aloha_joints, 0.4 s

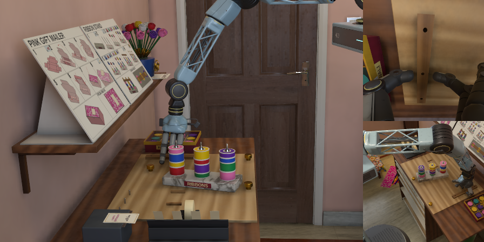R joints 38 83 25 74 -50 28 -70, 768 -279 24, 9 1 -100, 17 99 2, 41, tips 0 -34 158, 30 125 157, 0 31 160, -30 123 159. Torso joints 860. Camera 799 1703 680, -3 -97 -25, -100 5 -4
[0.661, 1.452, 0.430, 1.298, -0.876, 0.490, -1.223, 0.27, 0.000, -0.034, 0.158, 0.030, 0.125, 0.157, 0.000, 0.031, 0.160, -0.030, 0.123, 0.159, 0.860]

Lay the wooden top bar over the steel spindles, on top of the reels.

[0.659, 1.455, 0.428, 1.293, -0.876, 0.488, -1.223, 0.26, 0.000, -0.031, 0.158, 0.030, 0.124, 0.157, 0.000, 0.030, 0.160, -0.030, 0.126, 0.156, 0.860]
